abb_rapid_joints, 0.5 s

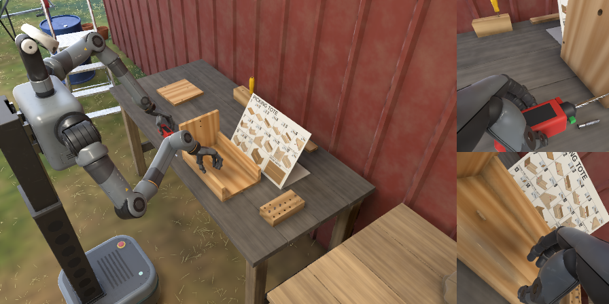R joints 6 32 -27 110 -2 -76 34, 542 -261 907, -1 -26 -97, 100 -4 0, 42, tips 17 18 124, 26 76 125, 6 76 125, -15 76 121. L joints 94 46 -137 94 153 8 11, 565 161 850, -18 -45 -87, -98 5 18, 35, tips 17 -19 124, 26 -70 124, 6 -70 124, -15 -71 121. Torso joints 748. Base. Camera -129 -1271 2048, 46 60 -66, 78 -62 -1
T_ROB_R: MoveAbsJ [5.5,31.5,-27.0,110.3,-2.0,-76.4,33.9], vmax, fine, tool0;
T_ROB_R: g_MoveTo 42.0;
T_ROB_R: Set_thumb [16.6,17.6,123.8];
T_ROB_R: Set_index [26.2,76.0,125.1];
T_ROB_R: Set_middle [5.6,76.2,124.6];
T_ROB_R: Set_ring [-15.2,75.9,121.2];
T_ROB_L: MoveAbsJ [93.8,46.1,-136.8,94.1,153.3,8.1,10.8], vmax, fine, tool0;
T_ROB_L: g_MoveTo 35.0;
T_ROB_L: Set_thumb [17.2,-18.8,123.8];
T_ROB_L: Set_index [25.7,-70.2,124.2];
T_ROB_L: Set_middle [5.6,-70.4,124.4];
T_ROB_L: Set_ring [-14.7,-70.9,120.6];
Set_torso [748.1];
Set_base [0.0,0.0,0.0];

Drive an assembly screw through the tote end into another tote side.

T_ROB_R: MoveAbsJ [0.9,37.5,-20.5,118.6,9.3,-71.1,25.2], vmax, fine, tool0;
T_ROB_R: Set_thumb [16.3,16.9,123.9];
T_ROB_R: Set_index [26.0,76.1,125.1];
T_ROB_R: Set_middle [5.6,76.3,124.6];
T_ROB_R: Set_ring [-15.0,75.4,121.1];
T_ROB_L: MoveAbsJ [89.0,61.2,-131.7,100.3,142.3,8.0,6.6], vmax, fine, tool0;
T_ROB_L: g_MoveTo 19.8;
T_ROB_L: Set_thumb [25.8,-73.0,97.7];
T_ROB_L: Set_index [22.8,-39.5,111.4];
T_ROB_L: Set_middle [5.6,-50.4,115.8];
T_ROB_L: Set_ring [-17.8,-66.9,119.7];
